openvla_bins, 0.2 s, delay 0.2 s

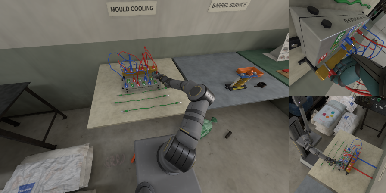R 109 -224 895, 14 -69 71, -98 -1 18, 8, tips 14 26 105, 19 48 105, 5 46 104. Base. Head -9 52. Camera 676, 0 -62 -78

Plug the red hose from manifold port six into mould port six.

128 129 130 128 128 128 0 127 127 128 128 128 128 128 128 128 128 128 128 128 128
